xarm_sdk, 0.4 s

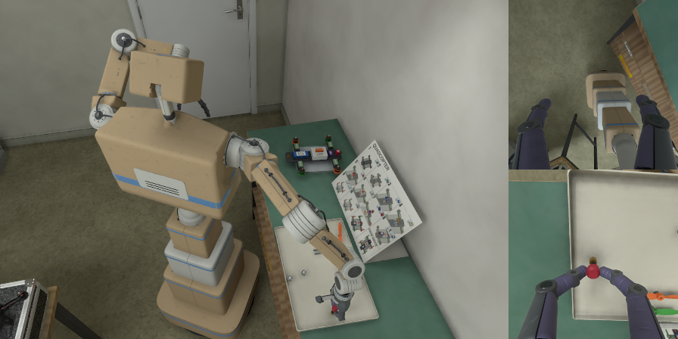R -204 -660 57, 1 0 -100, 88 48 1, 15, tips 0 -16 146, 0 15 146. L 383 144 279, 0 0 -100, 0 -100 0, 126, tips 0 75 146, 0 -74 147. Base. Camera -699 -550 1293, 62 23 -75, 33 -94 -1
right.set_servo_cartesian([-203.6, -660.5, 57.2, 179.6, 0.1, 118.4])
right.set_gripper_position(101)
right.move_thumb(0.0, -16.1, 145.9)
right.move_index(0.0, 15.4, 146.3)
left.set_servo_cartesian([383.0, 143.8, 279.5, -179.9, 0.0, 0.0])
left.set_gripper_position(850)
left.move_thumb(0.0, 74.5, 146.0)
left.move_index(0.0, -74.1, 146.5)
base.move(0.0, 0.0, 0.0)

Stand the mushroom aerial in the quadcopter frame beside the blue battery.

right.set_servo_cartesian([-201.3, -660.4, 56.3, 179.6, 0.1, 118.4])
right.set_gripper_position(0)
right.move_thumb(0.0, -5.3, 141.9)
right.move_index(0.0, -0.5, 140.3)
left.set_servo_cartesian([382.9, 143.8, 279.6, -179.9, 0.0, 0.0])
